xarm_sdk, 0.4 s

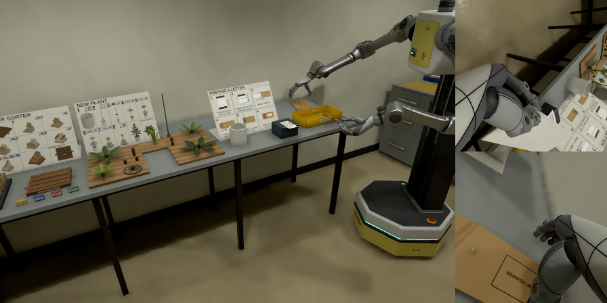R 639 -500 830, 2 -5 -100, 99 13 1, 104, tips 8 -21 127, 25 123 128, 6 124 129, -11 124 124. L 541 253 937, 73 -67 8, -39 -32 86, 0, tips 18 -45 133, 25 -59 134, 7 -58 134, -11 -70 130. Base. Camera 965 1666 1530, 10 -88 -47, -100 -8 -5
right.set_servo_cartesian([638.9, -499.6, 829.6, 179.3, 2.8, 97.5])
right.set_gripper_position(850)
right.move_thumb(7.6, -21.0, 126.6)
right.move_index(24.9, 123.2, 128.2)
right.move_middle(6.4, 123.8, 128.8)
right.move_ring(-11.4, 124.2, 124.5)
left.set_servo_cartesian([540.8, 253.0, 937.2, 84.7, -30.1, 50.1])
left.set_gripper_position(0)
left.move_thumb(17.7, -44.6, 132.6)
left.move_index(25.4, -58.5, 134.3)
left.move_middle(6.5, -58.1, 133.6)
left.move_ring(-10.6, -70.4, 130.3)
base.move(0.0, 0.0, 0.0)

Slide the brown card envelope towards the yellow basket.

right.set_servo_cartesian([641.7, -484.4, 829.9, 179.2, 2.8, 97.2])
right.move_thumb(7.4, -21.2, 126.5)
right.move_index(24.8, 123.6, 127.5)
right.move_middle(6.3, 124.3, 128.3)
right.move_ring(-11.3, 124.5, 125.2)
left.set_servo_cartesian([540.6, 252.8, 937.4, 84.7, -30.1, 50.1])
left.move_thumb(20.9, -59.2, 126.9)
left.move_index(23.2, -48.3, 130.0)
left.move_middle(6.0, -50.9, 129.8)
left.move_ring(-11.1, -70.9, 129.9)
base.move(-6.6, -19.0, 0.5)
